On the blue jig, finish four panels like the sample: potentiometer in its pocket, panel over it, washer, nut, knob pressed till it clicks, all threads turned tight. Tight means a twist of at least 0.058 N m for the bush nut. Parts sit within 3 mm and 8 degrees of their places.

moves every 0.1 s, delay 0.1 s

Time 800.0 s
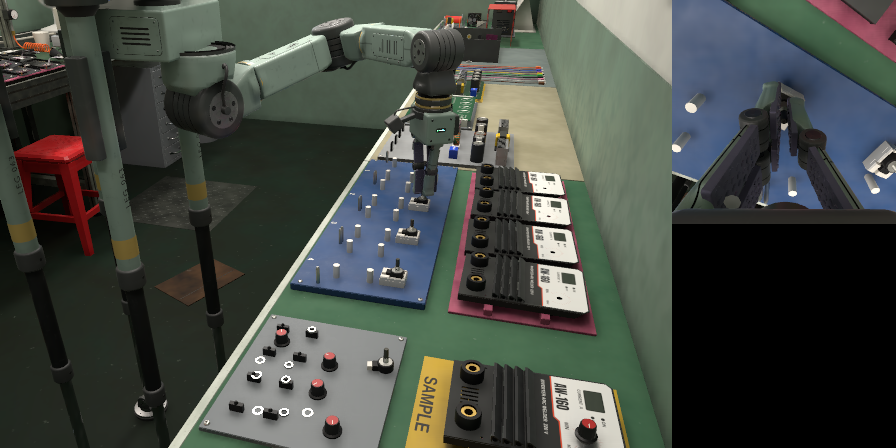C526 R543600488500600500524500403004e501548568

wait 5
R500500500500500500510
hold
hold
hold
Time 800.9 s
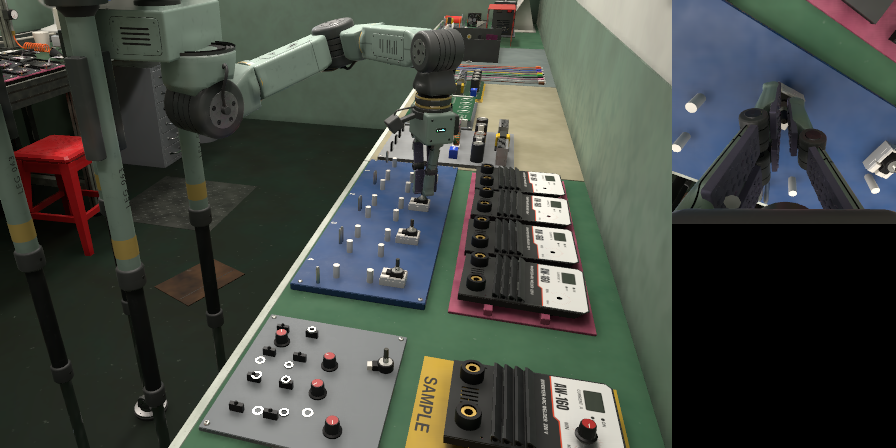C526 R543600488500600500524500403004e501548568

hold
hold
hold
hold
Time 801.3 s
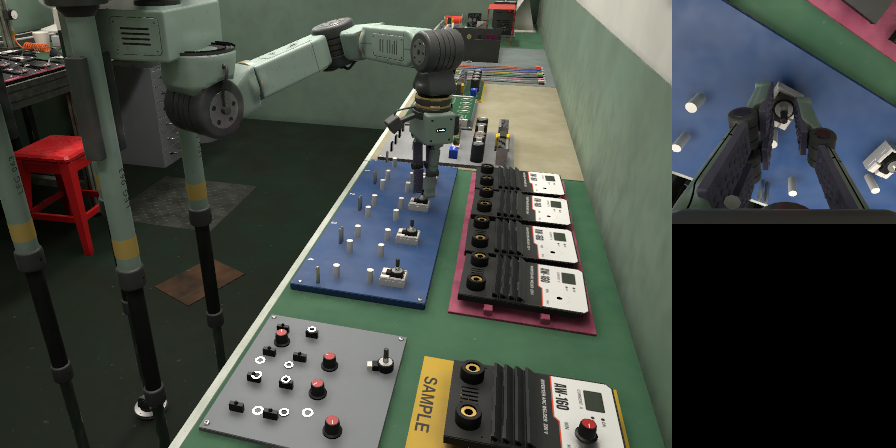C526 R543600488500600500524500403016e501548568

R500499500
R500491499
R499482497500501500514
R496480484500502500500
R492485469500503501500
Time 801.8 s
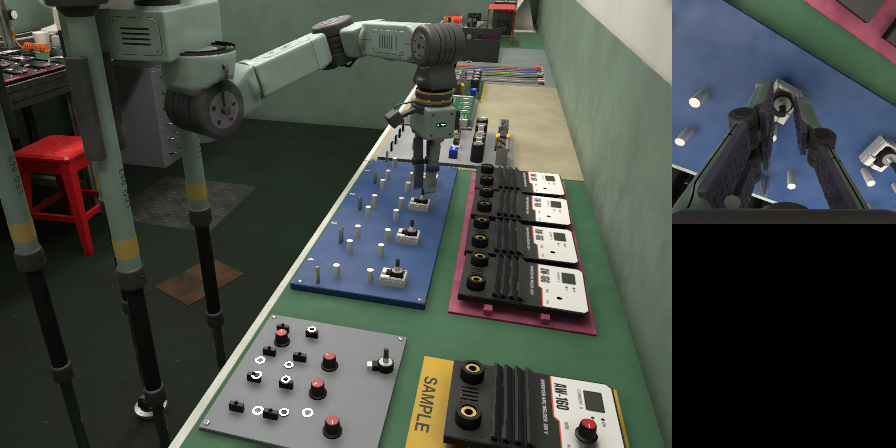C526 R543595487500600500523500403017e502545566

R490491455500504500500
R487496448500504500500
R486499446500504500500
R487500447499505500500
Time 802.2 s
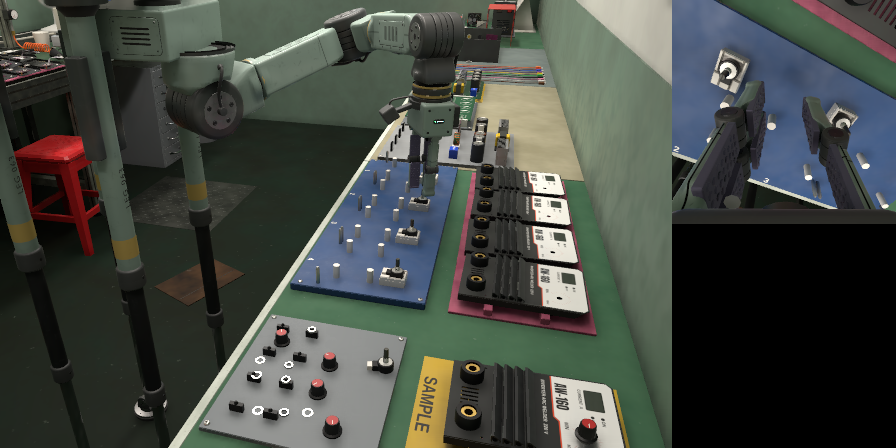C526 R538592468500600501518501402030e512541551

R487500446499505500500
R486500445499505500500
R486500445500505500500
R486500446500505500500
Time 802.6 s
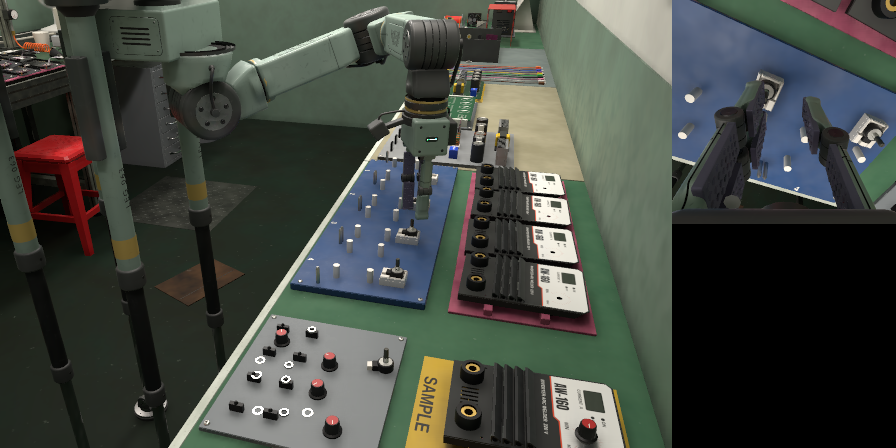C526 R531592442500600500510500400030e521539532

R486500446499505500500
R487500447499504500500
R487500447499504500500
R486500445499505500500
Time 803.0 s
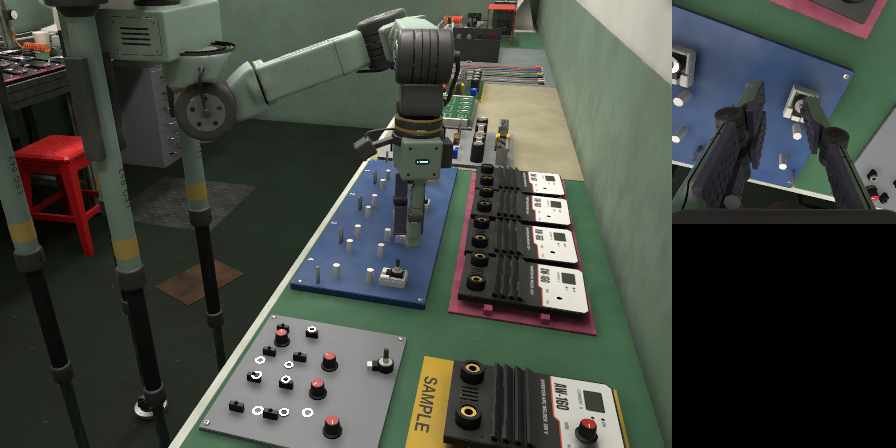C526 R526592422499600500504500400030e525539509

R486500445499505499500
R487500446499505499500
R487500446499505499500
R487500446499505500500
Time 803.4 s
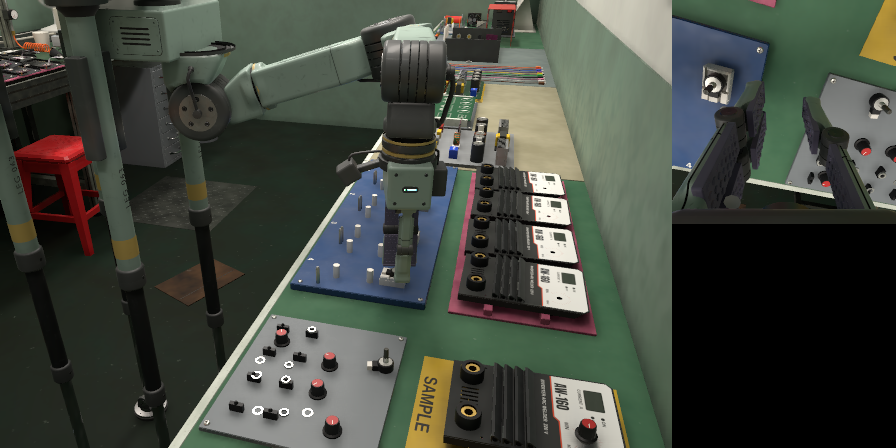C526 R520592400500600500497500400030e524539487

R488505450500504500500
R489510456499504500500
R493514470
R498515486499501499500
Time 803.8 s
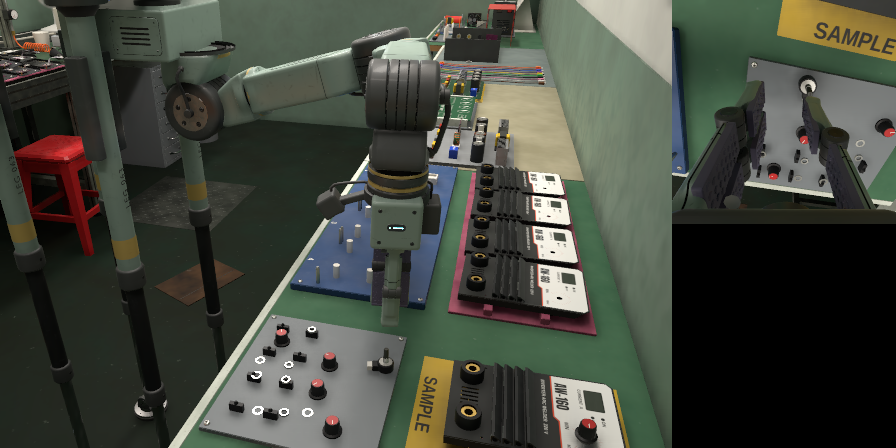C526 R515595379499600500490500400030e519542468

R500511496
R500505499
hold
hold
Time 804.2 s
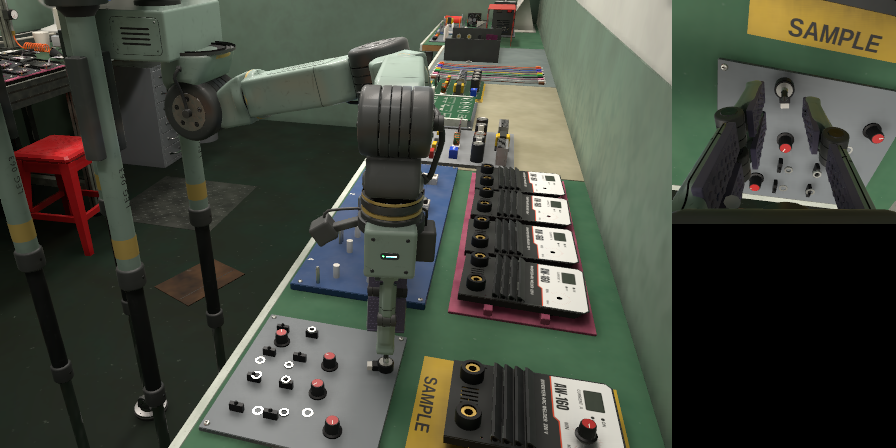C526 R515598377500600500490500400030e519544468

hold
R501506500
R501513500500499500500
R501518500
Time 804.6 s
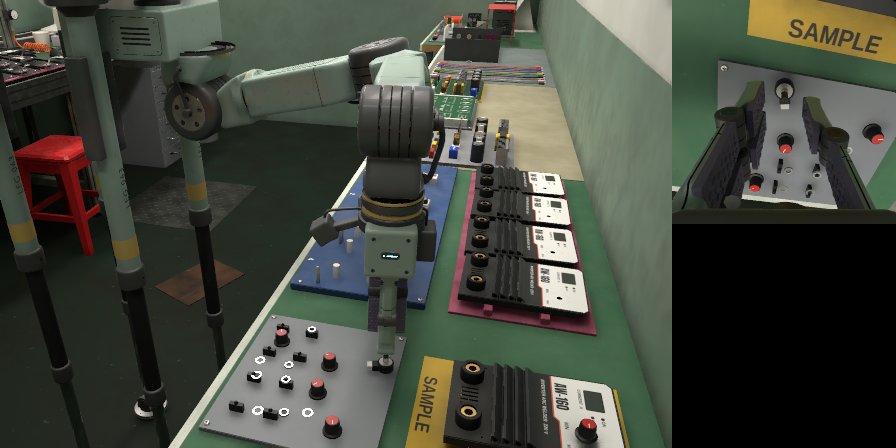C526 R515600377500600500490500400030e519545468

R500517500
R500514500
R500509500
hold
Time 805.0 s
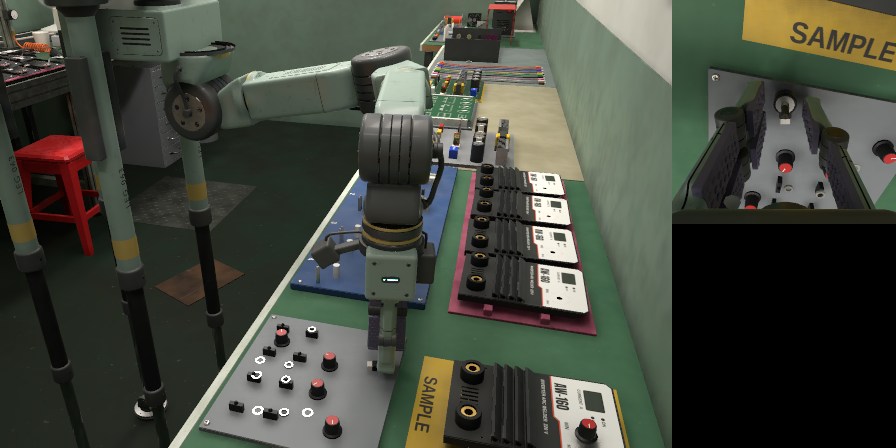C526 R515607377500600500491500400030e520548468

R500501500
hold
R500500500500499500484
hold
hold
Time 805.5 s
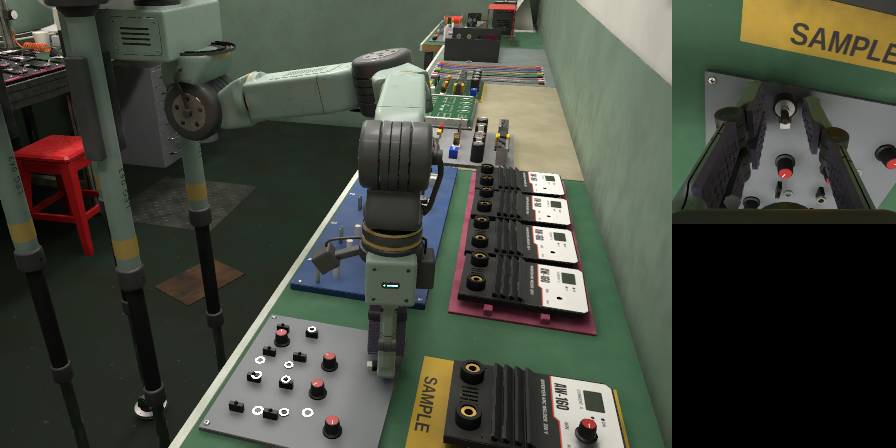C526 R515607377500600500492500400028e520548468

hold
hold
hold
R500500500500501500495
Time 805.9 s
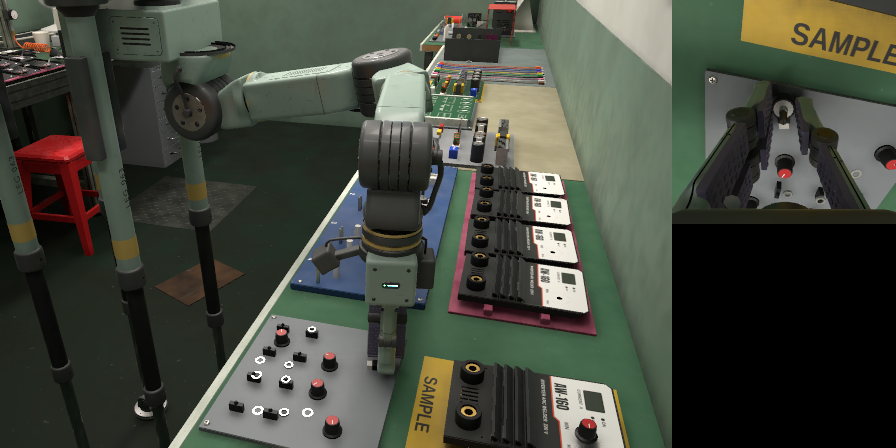C526 R515607377500600500492500400018e520548468

hold
hold
hold
hold
R500484501
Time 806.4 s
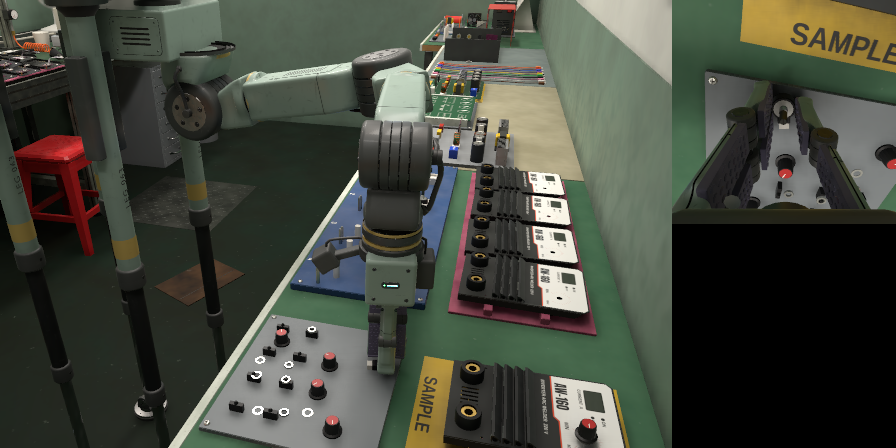C526 R515607377500600500491500400018e520548468

R501469504
R504462514
R507469527
R510482540500502501500
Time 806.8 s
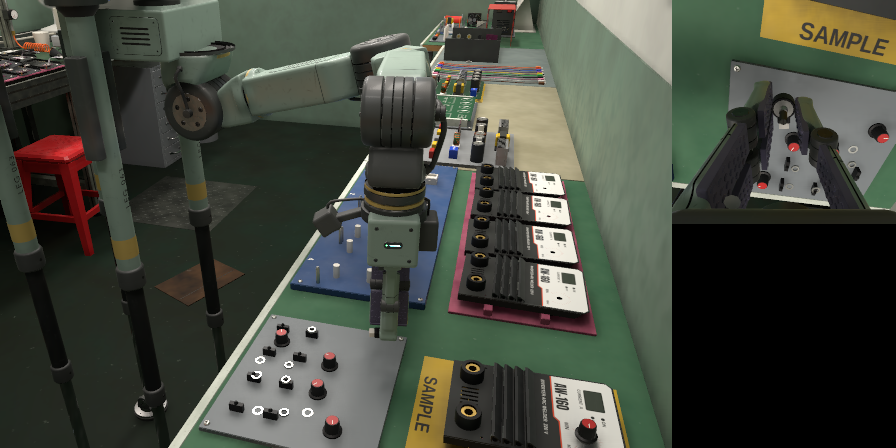C526 R517594383500600499491499400018e521541474

R512492550
R514499555501502501500
R514501555501502500500
R514501556501503500500
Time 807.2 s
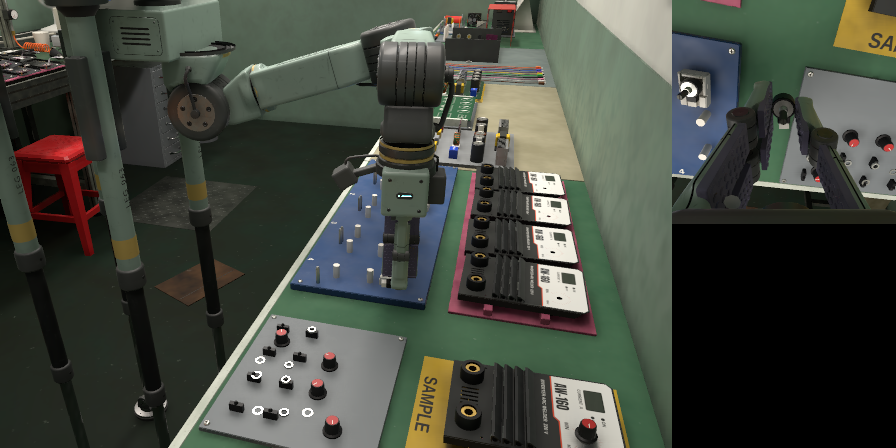C526 R522592405500600499488499401018e525540495

R514500556
R514501556501502501500
R513501555501502501500e494500552
R514501555501503501500
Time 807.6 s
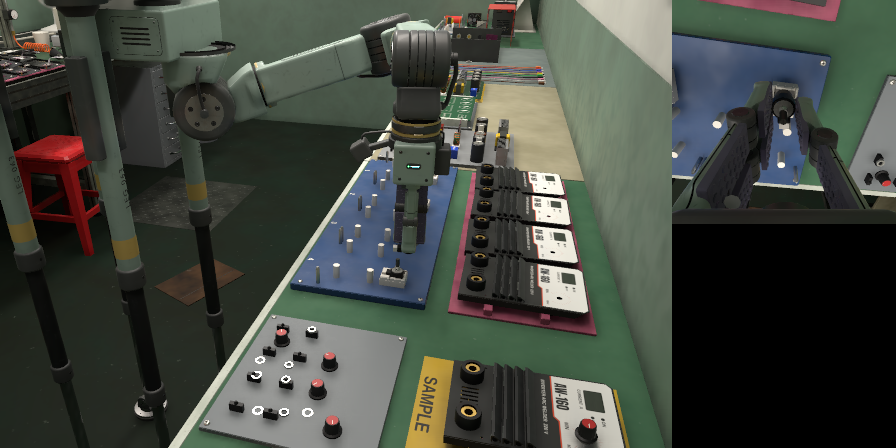C526 R528592428500600499485499401018e525540519

R514500554
R514501556501502500500
R514500556500502500500
R514500555500503500500
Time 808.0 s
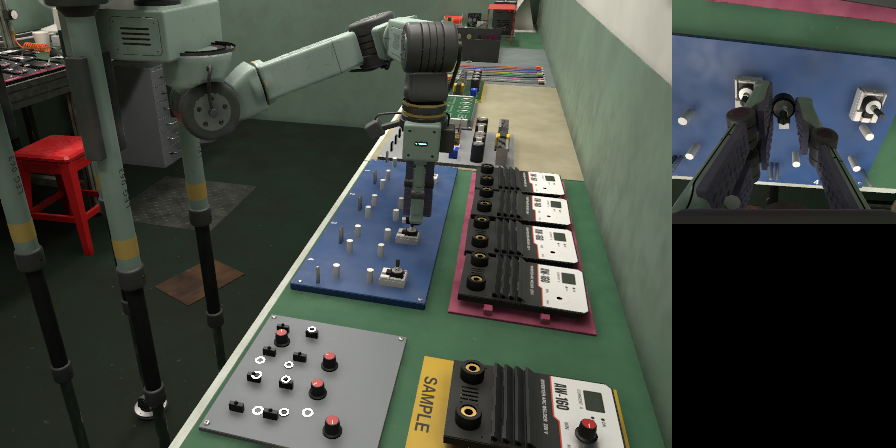C526 R534592451500600499481499402018e519543540

R514501555
R514501555501502500500
R514500555501502500500
R513500555501502500500e472503536
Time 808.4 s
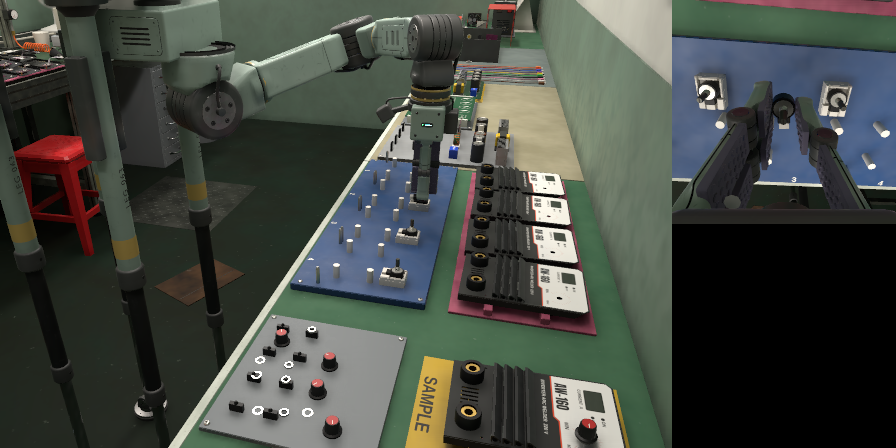C526 R540592475500600499478499402018e509547559

R513500555501502500500e467492534
R514500556501502500500e467493531
R514500554500502500500e470500527
R514501555500502500500
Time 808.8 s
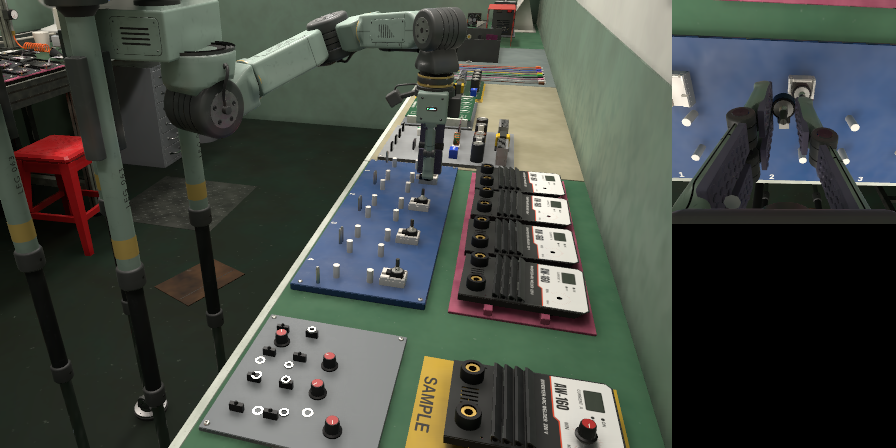C526 R545592498500600499475499403018e495546572

R513502553501502500500
R511508547501502500500
R510515539501502500500
R506519524
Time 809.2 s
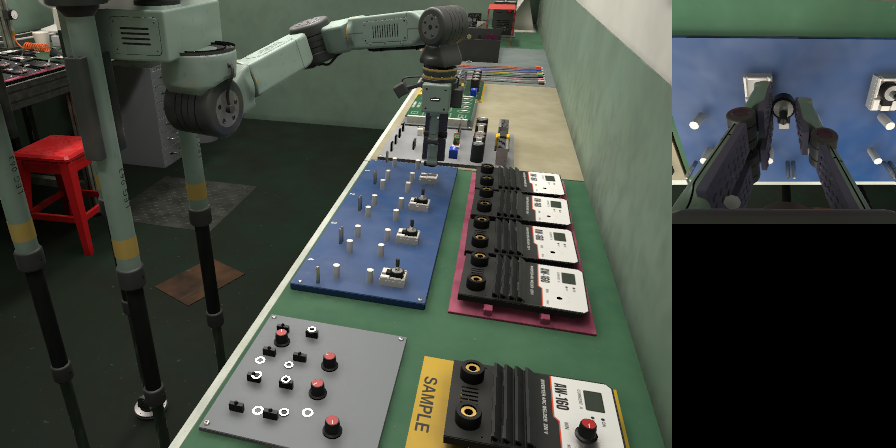C526 R551597519499600499472499404018e486550580

R502517509
R500511501
hold
hold
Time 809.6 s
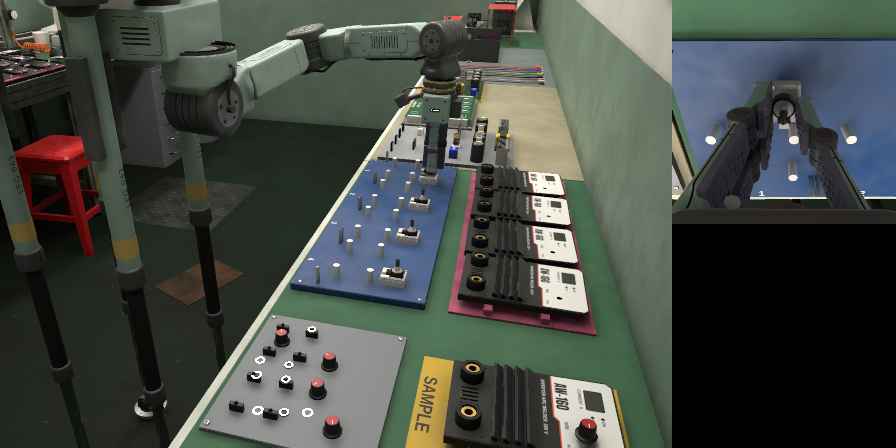C526 R551600520500600500472500404018e485553581

hold
R500500500
R500502500500501500500
R500504500500502500500
R500505499
R500505499
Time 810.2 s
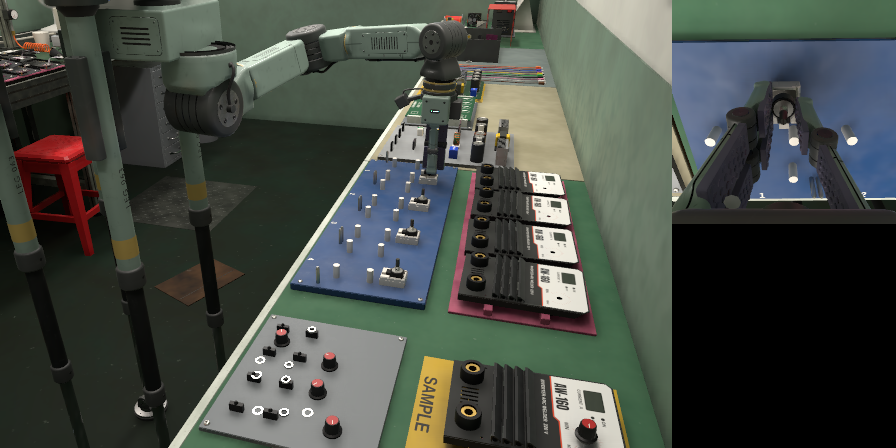C526 R551602520500600500470500405018e486553581

R500505500
R500505500
R500500500
hold
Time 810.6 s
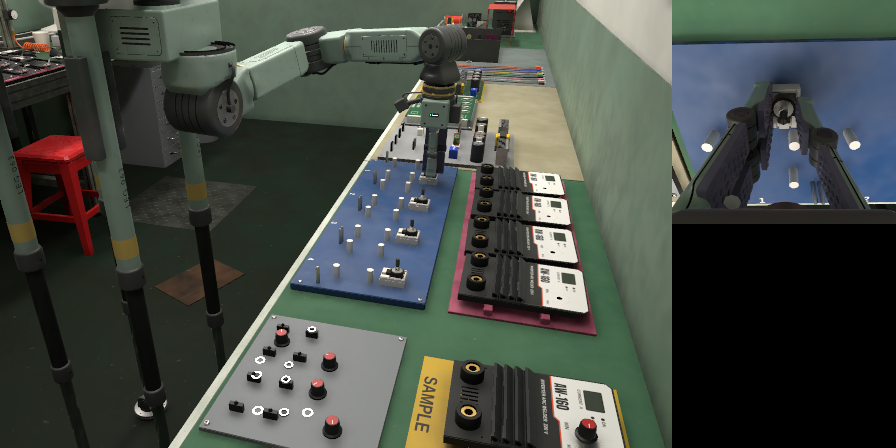C526 R551603520500600500470500405018e485554581

R500498500
hold
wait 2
R500498500
R500496500
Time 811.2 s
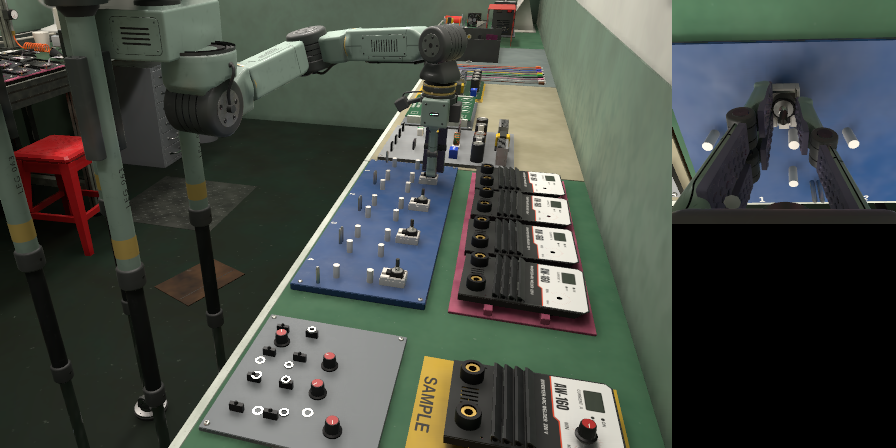C526 R551602520500600500470500405018e485554581

hold
hold
hold
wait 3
R499503500
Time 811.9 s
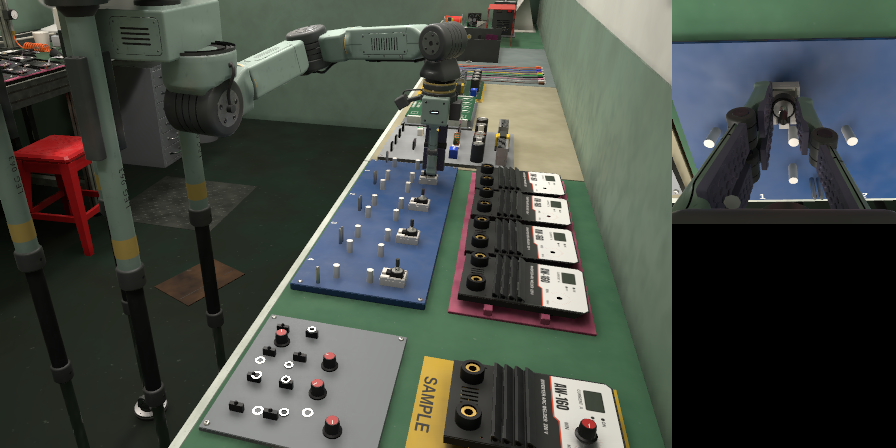C526 R551601520500600500470500405018e485553581

R499505500
R500505500
R500505500
R500505500
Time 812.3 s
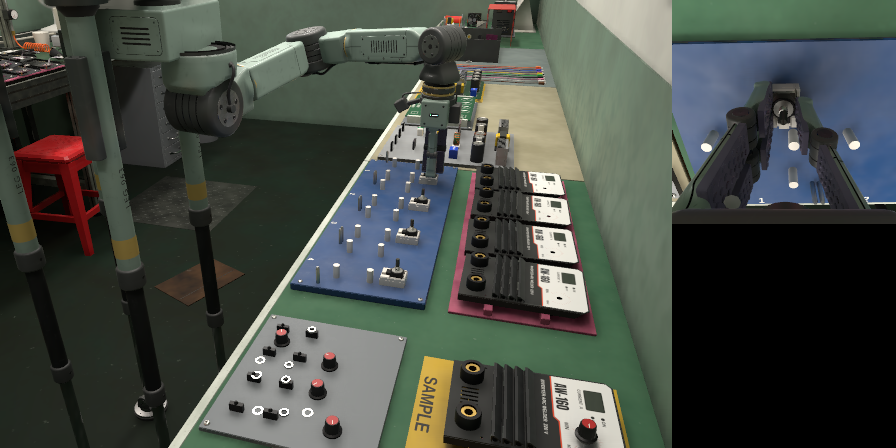C526 R551603520500600500470500405018e485554581

R500500500
hold
hold
hold
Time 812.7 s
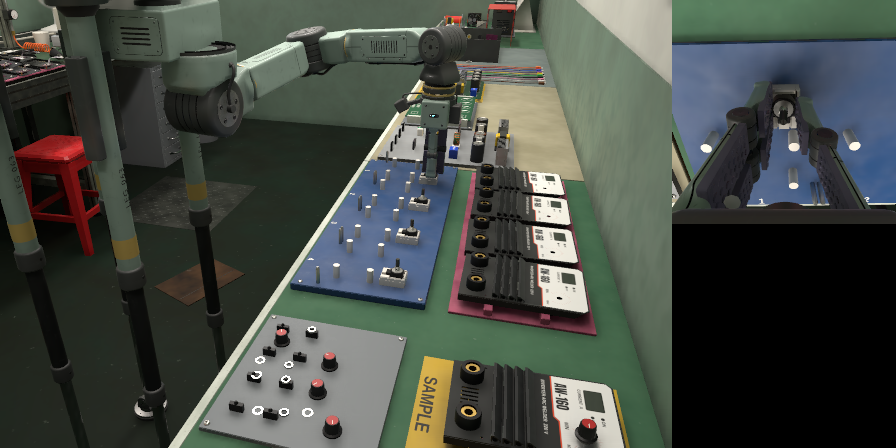C526 R551603520500600500470500405018e485554581

hold
hold
R500500500500500500510
hold
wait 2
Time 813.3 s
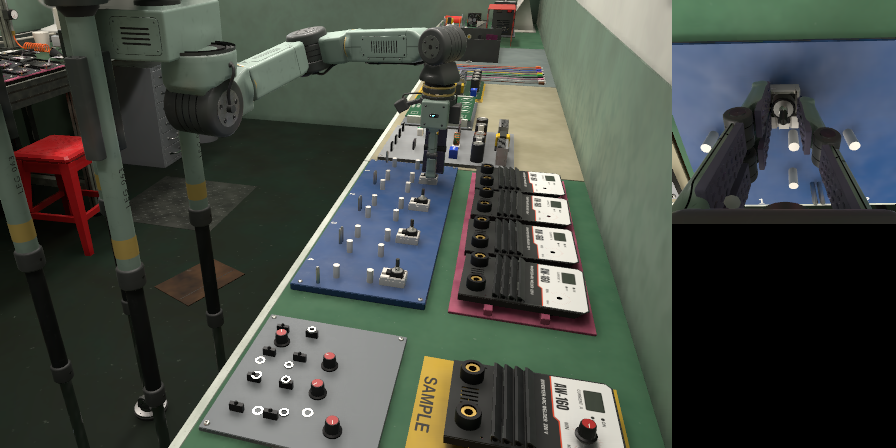C526 R551603520500600500470500405028e485554581

R500499500
R500490500
R500479500
R501475494
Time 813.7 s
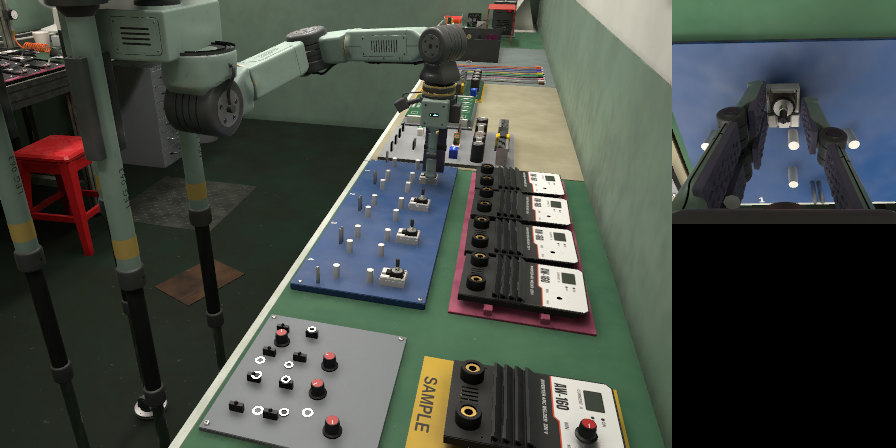C526 R551600520500600500470500405028e485552581

R502478485500500500540
R505486470500500500540
R506494456500500500540
R507498448500500500540
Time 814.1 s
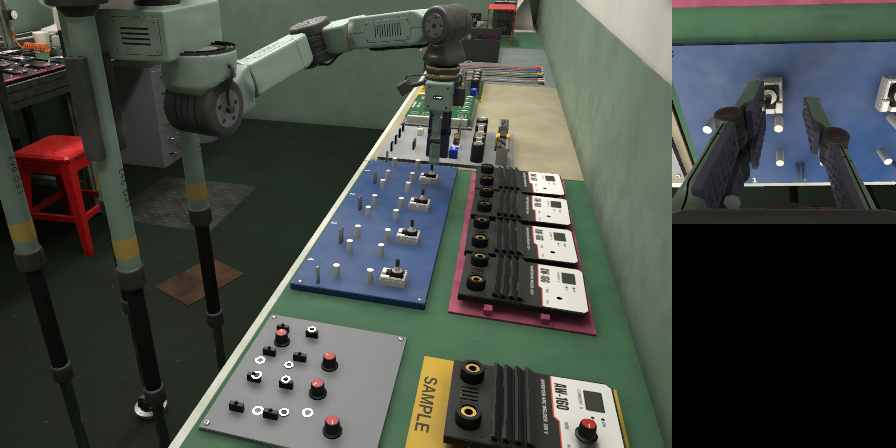C526 R552592511500600500470500405037e493547575

R508499447500500500540
R508500447499500500540
R507500449499500499540
R507500448500500499540
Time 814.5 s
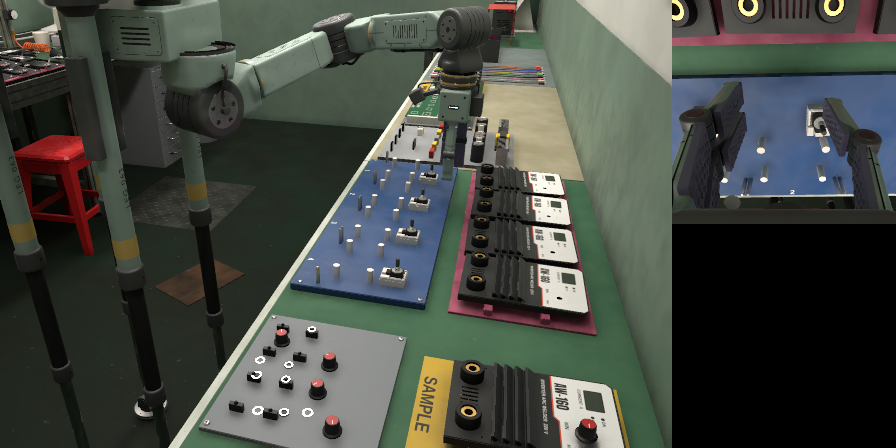C526 R555592489500600500470500405072e507545561

R508500448500500500540
R508500448499500500535
R508500447
R507500449
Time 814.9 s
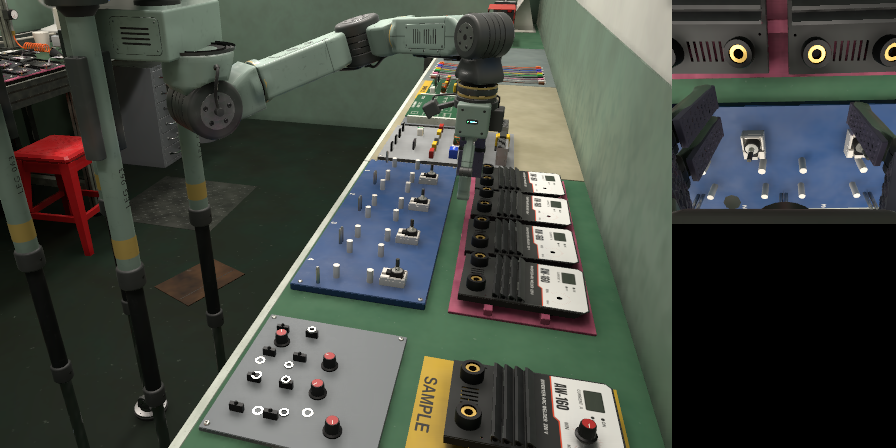C526 R558592467499600500470500405107e517544544

R507499447500501499500
R508500448
R508500448
R508500448
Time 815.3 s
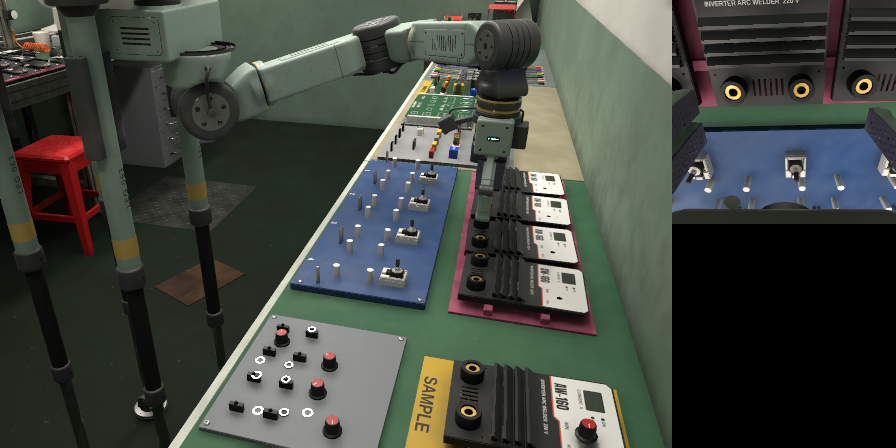C526 R561592445500600500469500405120e524543524

R507501448
R506508455
R505515464
R504518478
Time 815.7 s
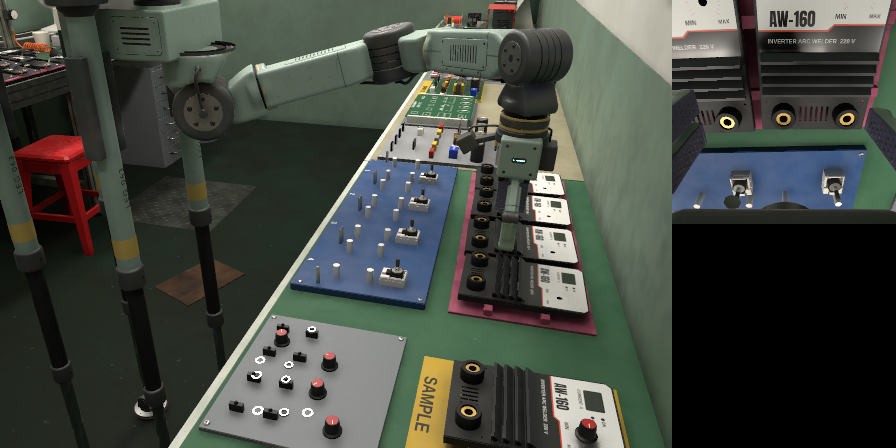C526 R564594425500600500469500405120e527545505

R503516490
R501511498
hold
hold
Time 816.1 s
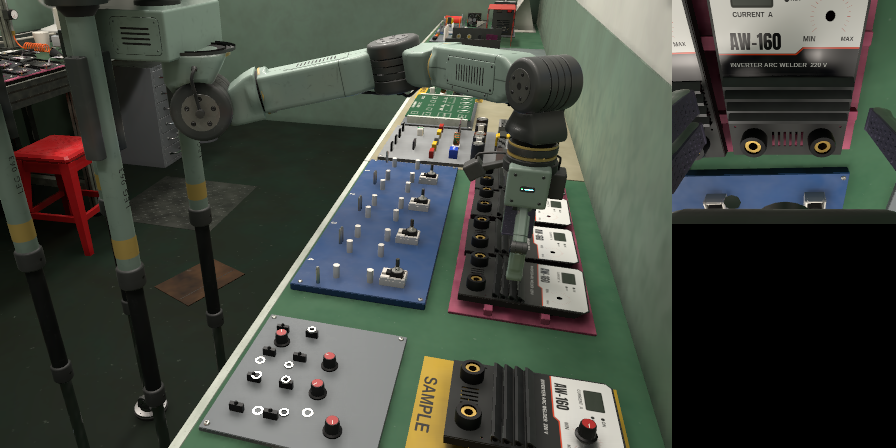C526 R565600421500600500469500405120e528547503

hold
R499506499
R498512498
R497516498
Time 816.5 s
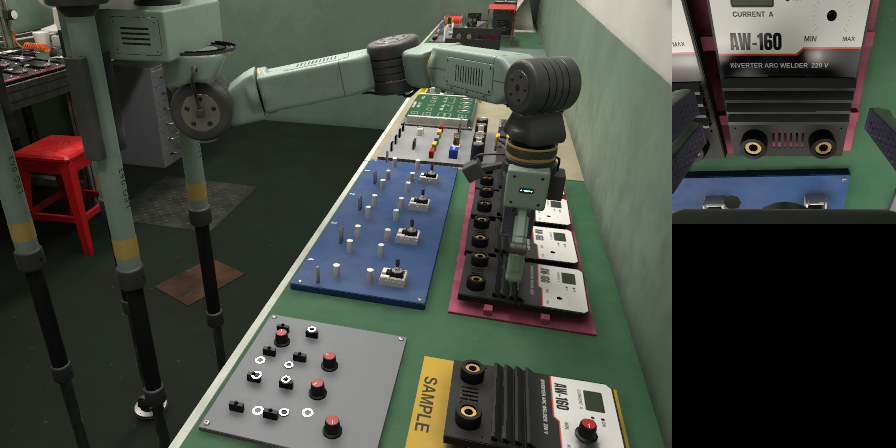C526 R564601421500600500469500405120e528548503

R498515498
R499512500
R500508500
hold
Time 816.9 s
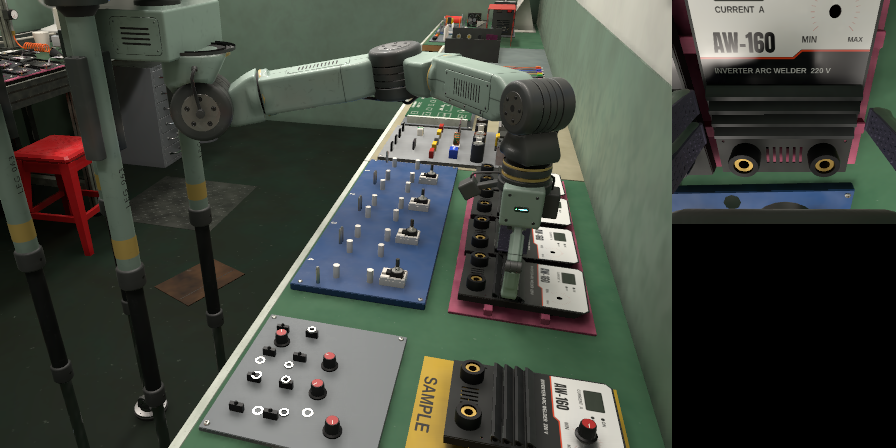C526 R564607420500600500469500405120e528551503

R500501500
R500500500500500500480
hold
hold
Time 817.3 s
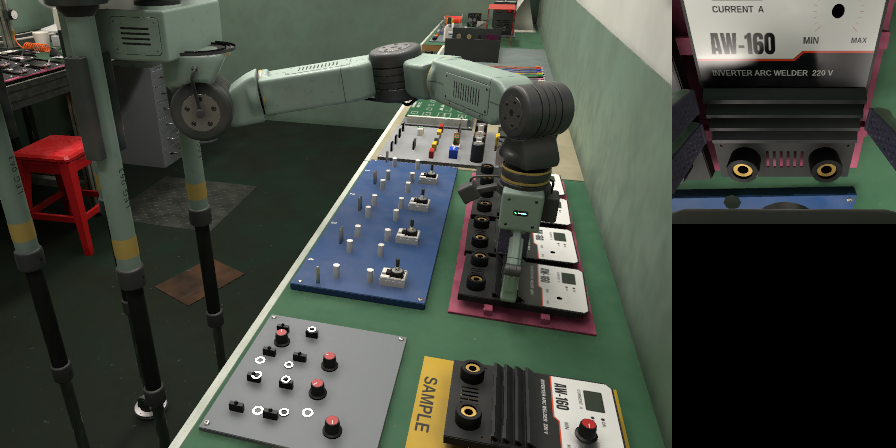C526 R564607420500600500469500405118e528551503

hold
hold
hold
hold
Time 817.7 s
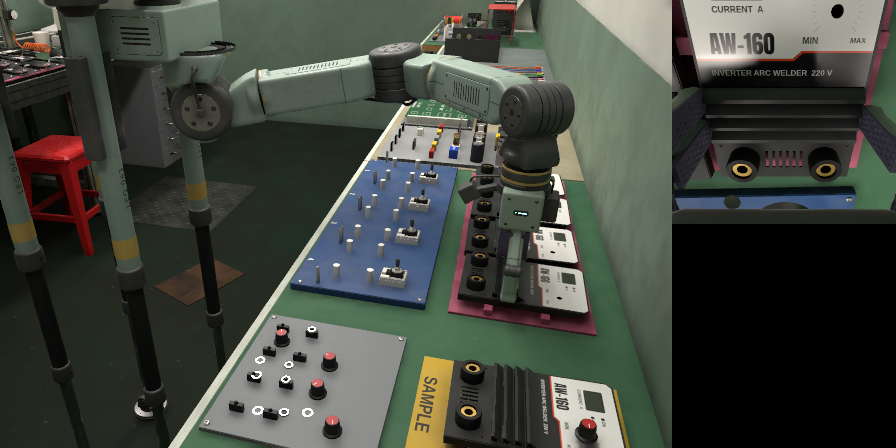C526 R564607420500600500469500405112e528551503

hold
hold
hold
R500486500
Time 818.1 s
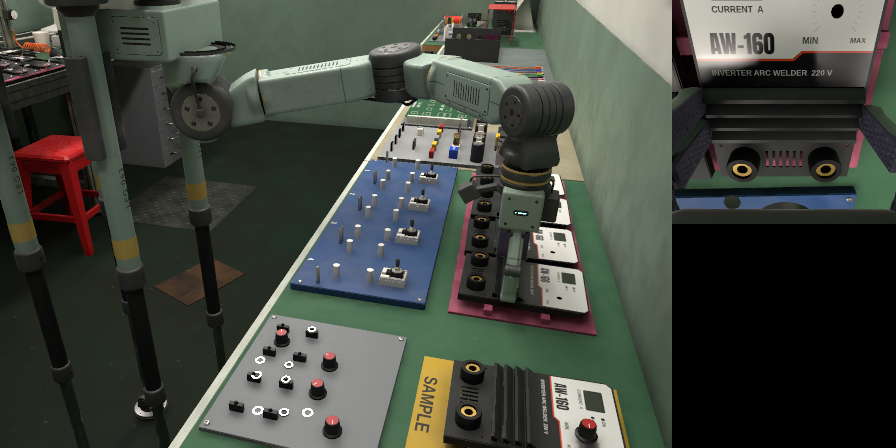C526 R564607420500600500469500405111e528551503

R500471500
R496464500500500500500
R490468503
R474478507500500502500
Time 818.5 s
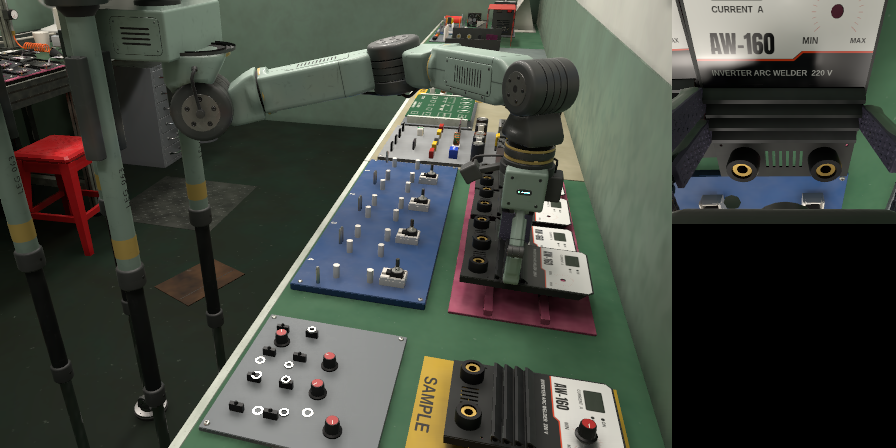C526 R563597420500600500470500405111e527545503

R459487511501499503500
R449494514501499503500
R445498515501499503500
R443500516501499504500
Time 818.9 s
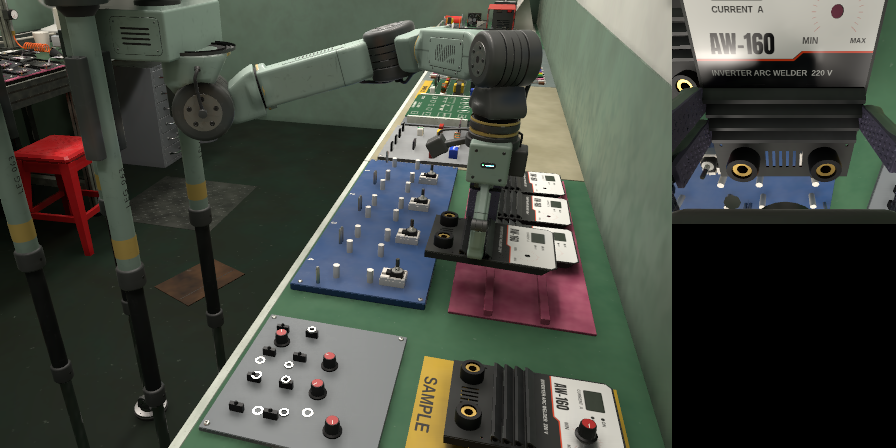C526 R545592425497600500471500404111e526542513

R445500515501500504500
R446499514501500504500e496495516
R446500514501499504500e496495513
R452503513501499503500e497497511
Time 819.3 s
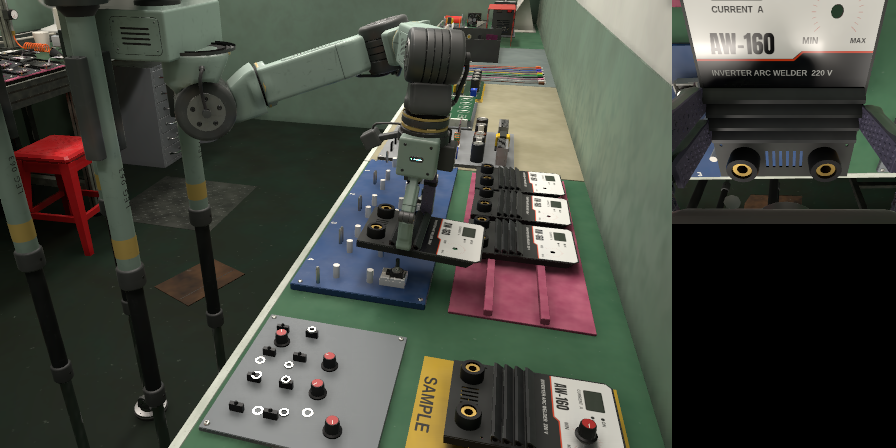C526 R520592432493600502472500404111e524540521

R461508511501500503500e498500508
R477512506
R490513502
R498509500
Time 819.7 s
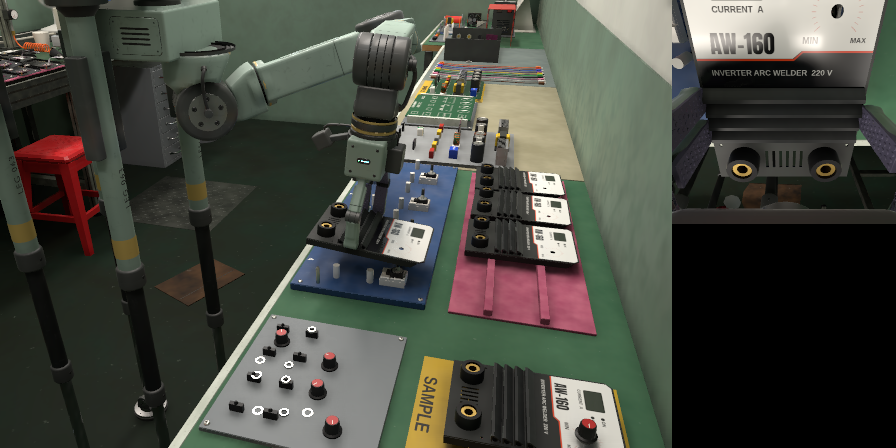C526 R509596435491600503472500404111e524541523

hold
hold
hold
R500500500500499500500
R500501500
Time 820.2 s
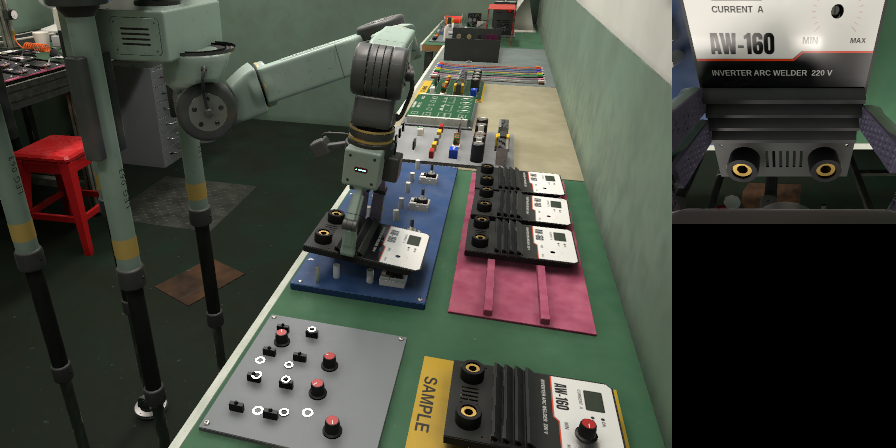C526 R509597435490599503472500404111e524542523

R501503500500500501500
R501503500501500502500
R501503500501500502500
R501503500501500502500
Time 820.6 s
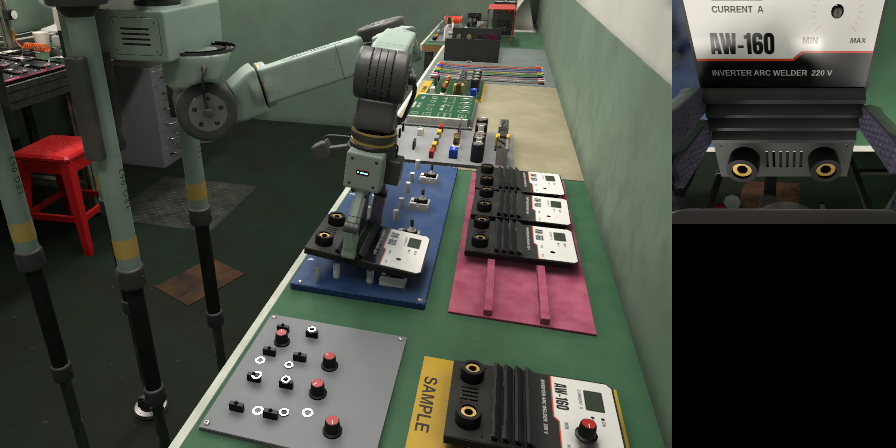C526 R509599435488599503472500404111e525543523

R500503500
R500503499500500501500
R499502500
R499501500
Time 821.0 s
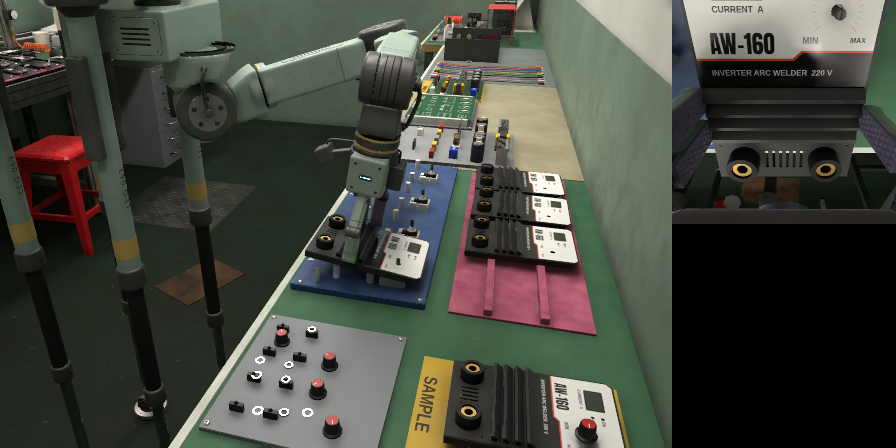C526 R509600435486599504472500404111e525544523

R498501501
R498500501
R498501501500500498500
R499503500499500495500
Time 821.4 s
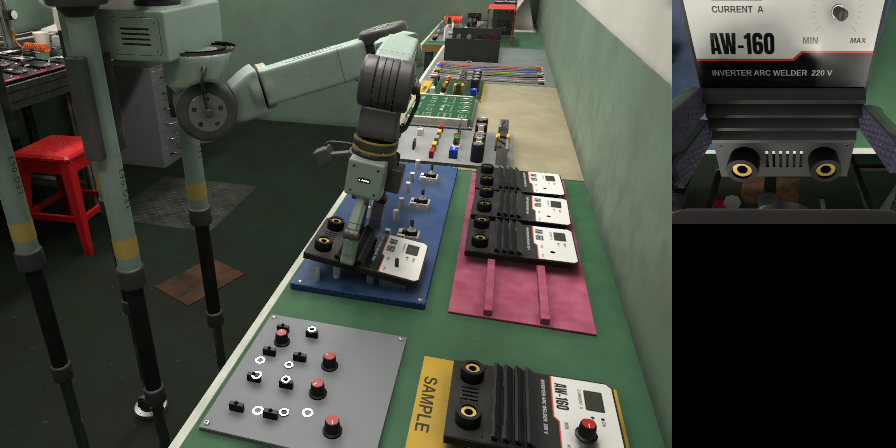C526 R509601435487599504472500404111e525544523

R500505500498500493500
R500505500498500494500
R501505500498500495500
R501505500499500495500
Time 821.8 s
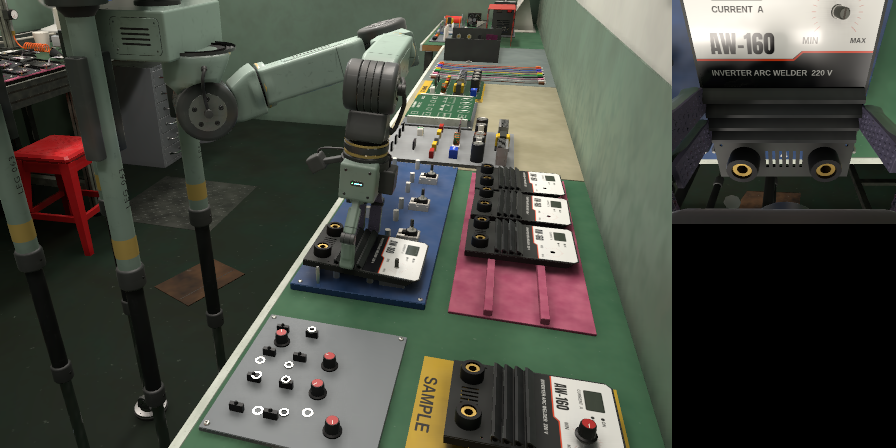C526 R508603435495600501472500404111e524543524

R500504500499500496500
hold
hold
hold
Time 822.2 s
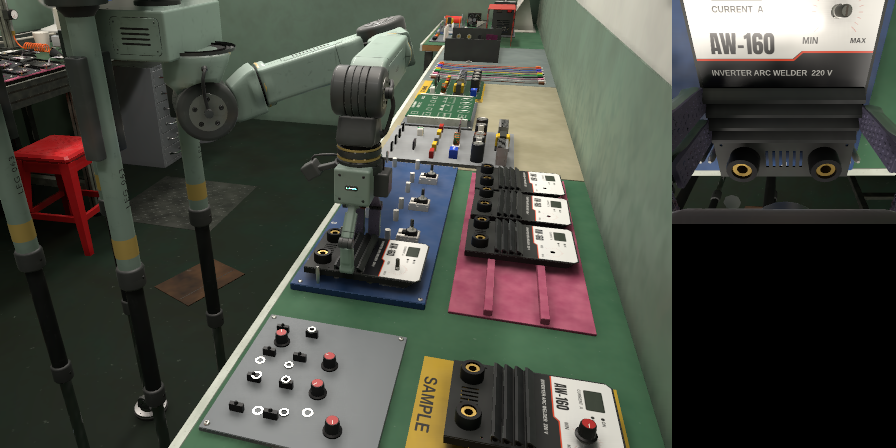C526 R509605435500600500472500404111e524542524

R500500500500500500510
hold
hold
hold
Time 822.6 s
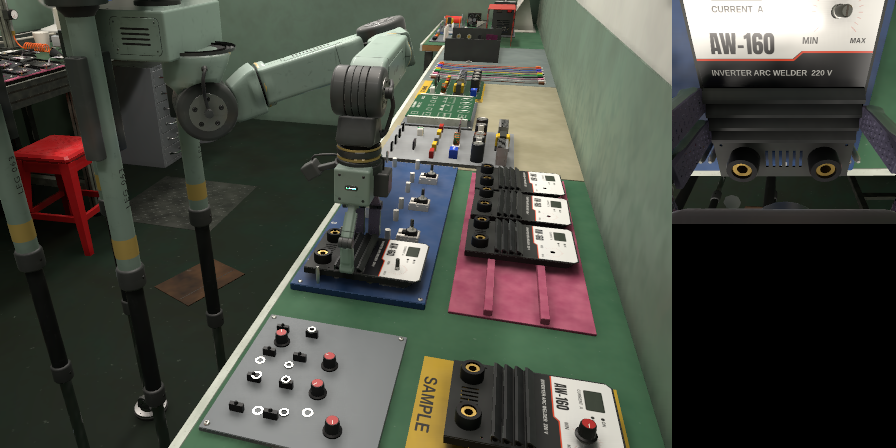C526 R509605435500600500472500404120e524542524

R500499500
R501489500
R502477500
R509472503
